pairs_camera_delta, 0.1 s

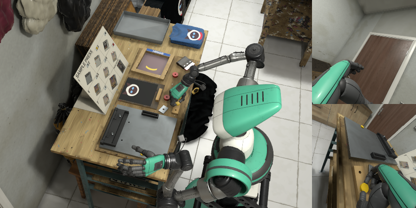R 120 2 2071, -6 63 77, -79 44 -43, 10, tips 17 29 105, 18 63 107, 7 44 73, -10 40 65, -21 39 58. L -104 189 1357, -92 -27 28, 37 -36 86, 96, tips 15 12 123, 21 -106 124, 4 -106 125, -13 -107 122, -28 -104 102. Base. Camera 1640, 4 -62 -78

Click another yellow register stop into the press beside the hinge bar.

R: position x=+0 y=+2 z=+2 rotation rx=-0.2 ry=+0.0 rz=-0.1 grip=-10 thumb thumb_x=+0 thumb_y=+4 thumb_z=-2 index index_x=+1 index_y=-7 index_z=-3 middle middle_x=+0 middle_y=+0 middle_z=-3 ring ring_x=+0 ring_y=+0 ring_z=-3 little little_x=+1 little_y=+0 little_z=-3 | L: position x=-1 y=+0 z=+0 | base forward=+0 left=+0 turn_left=+0.0
